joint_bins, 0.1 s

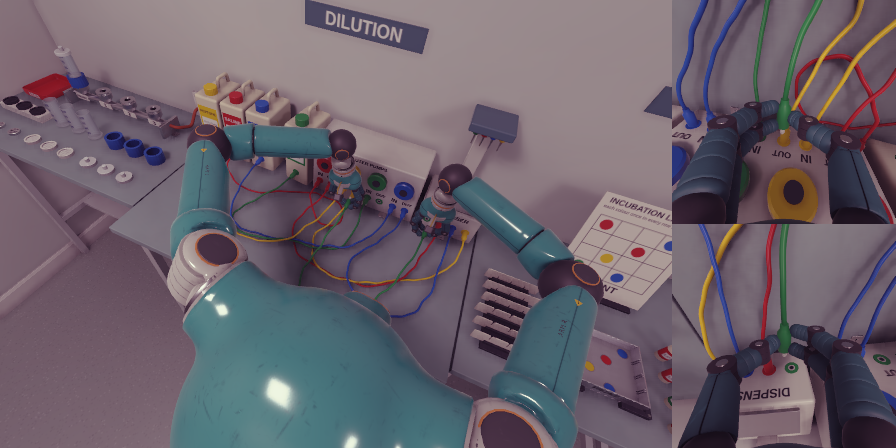R joints 94 34 -71 80 81 -84 -30, 546 -19 81, 15 5 -99, -10 99 3, 8, tips 0 -12 144, 12 14 146, -12 11 146. L joints 80 68 -64 105 82 -79 -21, 511 222 85, 21 -7 -97, -21 97 -11, 8, tips 0 12 144, 12 -13 146, -12 -13 146. Torso joints 472. Base. Camera -114 -54 784, 58 28 -76, 52 -85 8

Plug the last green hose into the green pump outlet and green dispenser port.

128 124 127 120 127 130 121 0 128 128 128 128 128 128 128 128 128 131 116 126 118 124 127 129 0 128 128 128 128 128 128 128 128 128 128 128 128 128
